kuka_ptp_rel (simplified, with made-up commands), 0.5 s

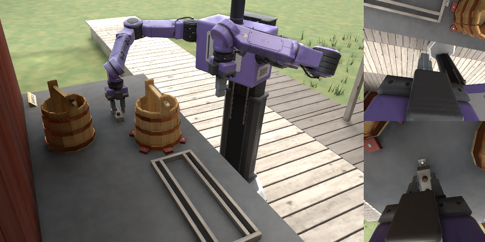R joints 93 53 73 94 -62 -90 -2, 533 -277 857, 0 0 -100, 93 -36 0, 32. L joints 114 57 88 110 -25 -129 80, 447 224 1094, 0 0 -100, -35 -93 0, 0. Torso joints 730. Base. Camera 1280 807 1595, -63 -58 -52, -68 73 1

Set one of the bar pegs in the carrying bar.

R: PTP_REL {A1 -0.84, A2 -0.32, A3 -0.66, A4 -0.44, A5 -1.14, A6 1.69, A7 -0.66}
